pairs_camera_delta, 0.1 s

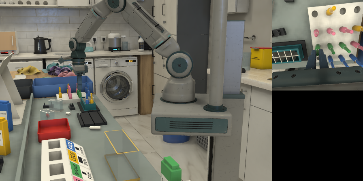R -297 -18 1508, 1 98 22, -30 -21 93, 8. Base. Camera 381, -1 -98 -21

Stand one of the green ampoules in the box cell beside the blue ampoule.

position x=+0 y=-27 z=-7 rotation rx=+0.1 ry=+0.0 rz=+0.2 grip=-1 | base forward=+0 left=+0 turn_left=+0.0
